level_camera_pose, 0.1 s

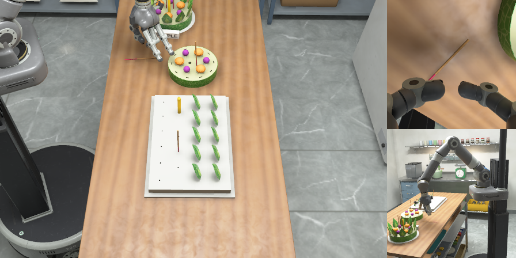R -178 1213 1342, -2 99 -13, 71 -8 -70, 16, tips 0 -20 157, 30 123 159, 0 19 160, -30 122 159. Base. Camera 1293, 1 80 60, 100 -1 0
R456803585498599487571492430016t500500500i500500500m500500500r500500500 B500500500

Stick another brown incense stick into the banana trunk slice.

R457804585493599487546492412016t500499500i500502498r500503497
